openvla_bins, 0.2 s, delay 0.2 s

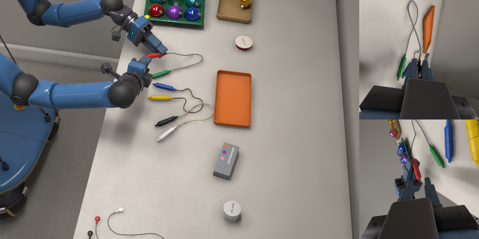R -107 -170 1769, 23 -45 86, -21 84 50, 26. L -59 -222 1845, 73 69 -2, 32 -37 -87, 12. Camera 1398, 7 -61 -79

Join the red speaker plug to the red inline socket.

125 129 124 95 143 124 70 129 128 131 172 139 141 0
